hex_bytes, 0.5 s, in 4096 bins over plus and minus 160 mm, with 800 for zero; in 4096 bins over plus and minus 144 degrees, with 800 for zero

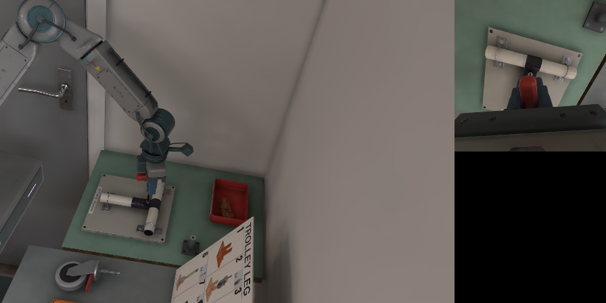R -41 939 893, 0 100 0, 28 0 -96, 17. Base. Camera 1041, 12 65 75, 98 -19 0

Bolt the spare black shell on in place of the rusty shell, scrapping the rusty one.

7F87E779C7FE8016C5FF0800800800
